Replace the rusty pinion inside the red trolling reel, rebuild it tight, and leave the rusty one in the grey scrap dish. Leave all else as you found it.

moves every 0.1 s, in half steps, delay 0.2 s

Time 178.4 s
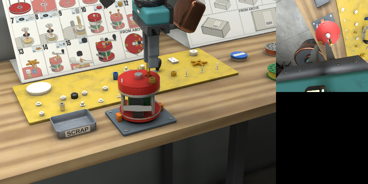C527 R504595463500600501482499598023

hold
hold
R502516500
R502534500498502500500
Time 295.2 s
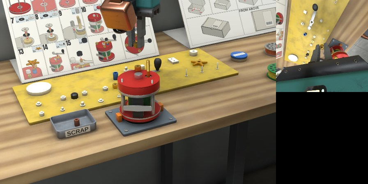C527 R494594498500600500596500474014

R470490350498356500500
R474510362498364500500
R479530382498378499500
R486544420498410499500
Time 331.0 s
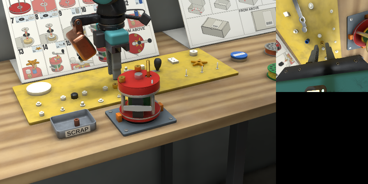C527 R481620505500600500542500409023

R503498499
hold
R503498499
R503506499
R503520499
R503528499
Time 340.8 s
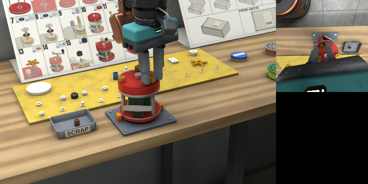C527 R504602462500600500441500419024

R503496501500348500500
R504498501500348500500
R504498500500348500500
R504496500498346500500
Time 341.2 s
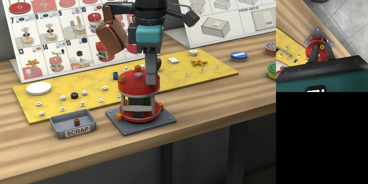C527 R504602463501600500519500402024

R502496501498346499500
R502496501498346499500
R502498501500346500500
R502498499500348500500
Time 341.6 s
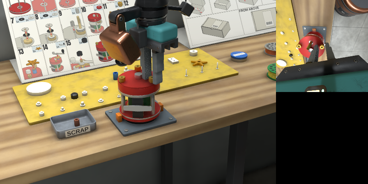C527 R504602463501600500579499438024

R502498499498348501500
R502496499498348501500
R502496500500346500500
R502496500500346500500
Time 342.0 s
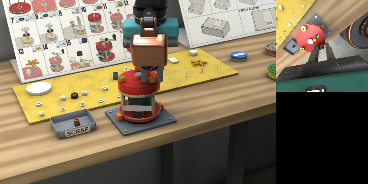C527 R504602463500600500597500524024

R503498499500374500500
R503498499500420500485
R503498500500490500500
R503498500500560500500
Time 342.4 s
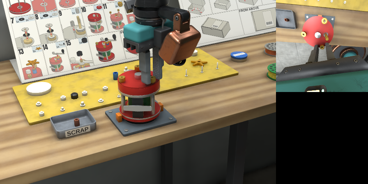C527 R504602463500600500566500575022

R503498500500612500500
R503498500500640500500
R503498500500650500500
R503498499500654500500
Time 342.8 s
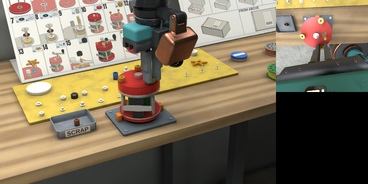C527 R504602463500600500591500542014

R502498499500654500500
R502498500500656500500
R502498500500656500500
R502498499500656500500
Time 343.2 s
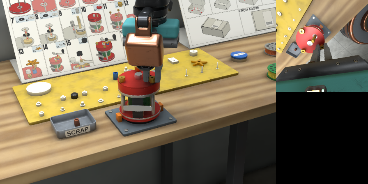C527 R504602463500600500593500463014

R502498499500656500500
R501498499500656500500
R500498500500656500500
R500498500500656500500
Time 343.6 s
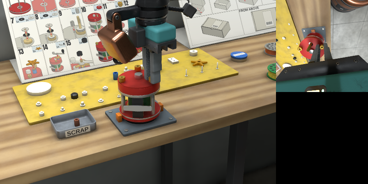C527 R504602463500600500525500403014

R500498500500656500500
R500498500502654500500
R500498500502654499500
R500498500503654501500
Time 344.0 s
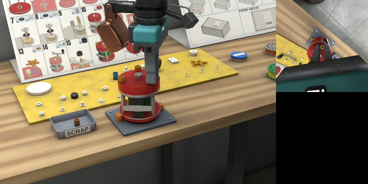C527 R504602462500600499455499411014

R501498502501656502500
R502496501502656501500
R502498501502656501500
R502498501500656500500
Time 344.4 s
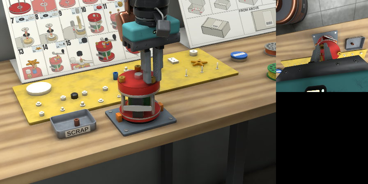C527 R504602462500600500404500473014

R502498500500656500500
R502498502500656500500
R503498501500656500500
R503498501500656500500
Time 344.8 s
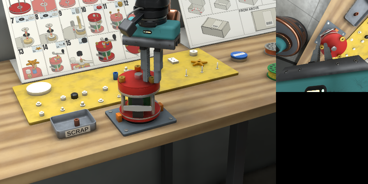C527 R504602462500600500421500561014

R503498500500626500500
R502498501500582500500
hold
hold
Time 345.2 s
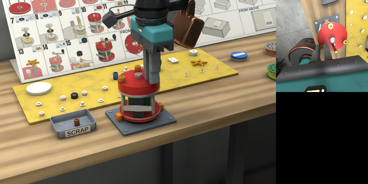C527 R504602462500600500470500595014

hold
hold
R502496500500492500510
R502496500500454500500
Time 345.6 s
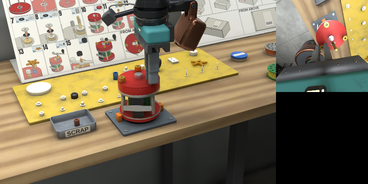C527 R504602462500600500476500597014

R502496500500410500500
R504498499500374500500
R503498499500356500500
R503498499500350500500
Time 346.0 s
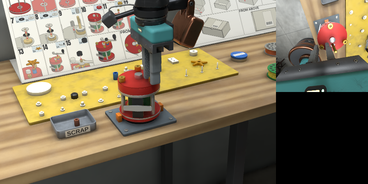C527 R504602463500600500444500583024

R503498500500348500500
R503498501501348502500
R502496499501346502500
R502496500500346502500
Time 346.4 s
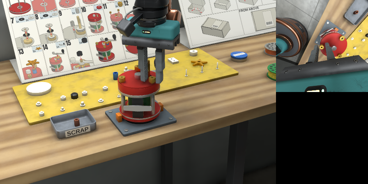C527 R504602463500600500402500518024

R502496500500346500500
R504498501500348500500
R504498500500348500500
R503498500500348500500
